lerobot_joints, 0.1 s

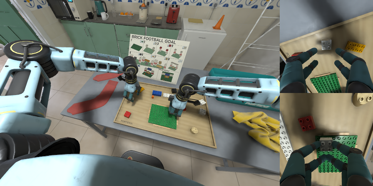R joints 103 35 -117 111 -86 67 72, 420 -110 49, -1 1 -100, -100 0 1, 25, tips 19 -21 130, 19 20 130, -19 5 126, -19 -5 126. L joints 102 41 -113 107 -85 73 46, 448 145 70, -1 0 -100, 95 -31 0, 44, tips 19 30 131, 19 -30 131, -19 -30 131, -19 30 131. Torso joints 654. Base. Camera 126 19 546, 59 15 -79, 24 -97 0
{"right_j1.pos": 103.2, "right_j2.pos": 35.2, "right_j3.pos": -117.4, "right_j4.pos": 110.6, "right_j5.pos": -85.8, "right_j6.pos": 67.2, "right_j7.pos": 72.1, "right_grip.pos": 22, "right_thumb_x.pos": 18.6, "right_thumb_y.pos": -20.8, "right_thumb_z.pos": 130.0, "right_index_x.pos": 18.6, "right_index_y.pos": 20.3, "right_index_z.pos": 130.4, "right_middle_x.pos": -18.6, "right_middle_y.pos": 5.1, "right_middle_z.pos": 126.0, "right_ring_x.pos": -18.6, "right_ring_y.pos": -5.1, "right_ring_z.pos": 126.0, "left_j1.pos": 102.1, "left_j2.pos": 40.5, "left_j3.pos": -113.1, "left_j4.pos": 106.9, "left_j5.pos": -85.2, "left_j6.pos": 73.0, "left_j7.pos": 45.5, "left_grip.pos": 39, "left_thumb_x.pos": 18.6, "left_thumb_y.pos": 29.8, "left_thumb_z.pos": 130.7, "left_index_x.pos": 18.6, "left_index_y.pos": -30.1, "left_index_z.pos": 130.9, "left_middle_x.pos": -18.6, "left_middle_y.pos": -30.1, "left_middle_z.pos": 130.9, "left_ring_x.pos": -18.6, "left_ring_y.pos": 30.0, "left_ring_z.pos": 130.8, "t1.pos": 653.6, "forward.pos": 0.0, "left.pos": 0.0, "turn_left.pos": 0.0}

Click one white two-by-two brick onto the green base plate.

{"right_j1.pos": 102.8, "right_j2.pos": 35.1, "right_j3.pos": -117.6, "right_j4.pos": 110.2, "right_j5.pos": -86.1, "right_j6.pos": 66.9, "right_j7.pos": 71.9, "right_grip.pos": 9, "right_thumb_x.pos": 18.6, "right_thumb_y.pos": 3.1, "right_thumb_z.pos": 120.0, "right_index_x.pos": 18.6, "right_index_y.pos": -15.3, "right_index_z.pos": 111.9, "right_middle_x.pos": -18.6, "right_middle_y.pos": -13.8, "right_middle_z.pos": 114.5, "right_ring_x.pos": -18.6, "right_ring_y.pos": 13.8, "right_ring_z.pos": 114.5, "left_j1.pos": 102.1, "left_j2.pos": 40.5, "left_j3.pos": -113.1, "left_j4.pos": 106.9, "left_j5.pos": -85.2, "left_j6.pos": 73.0, "left_j7.pos": 45.5, "left_grip.pos": 40, "left_thumb_x.pos": 18.6, "left_thumb_y.pos": 30.0, "left_thumb_z.pos": 130.8, "left_index_x.pos": 18.6, "left_index_y.pos": -30.9, "left_index_z.pos": 131.0, "left_middle_x.pos": -18.6, "left_middle_y.pos": -30.9, "left_middle_z.pos": 131.0, "left_ring_x.pos": -18.6, "left_ring_y.pos": 30.8, "left_ring_z.pos": 131.0, "t1.pos": 653.6, "forward.pos": -0.1, "left.pos": -0.1, "turn_left.pos": 0.0}
